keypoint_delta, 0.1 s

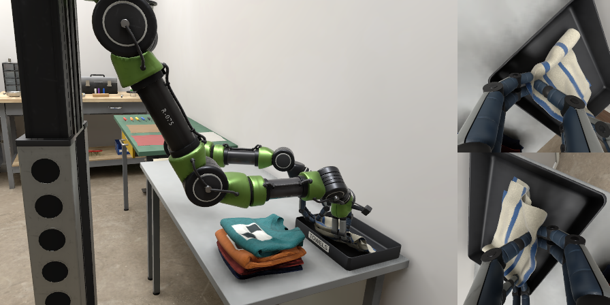R 381 509 961, 24 96 16, -58 28 -77, 1, tips 0 -9 143, 12 9 145, -12 9 145. L 320 511 1073, 28 96 5, 90 -25 -37, 0, tips 0 8 144, 12 -9 146, -12 -9 145. Base. Camera 1372, 1 27 96, 100 -5 0

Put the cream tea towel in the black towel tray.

R500502500498502497503499503t500507497i500494498m500493498 L500502500t500492497i500508497m500507497 B500500500
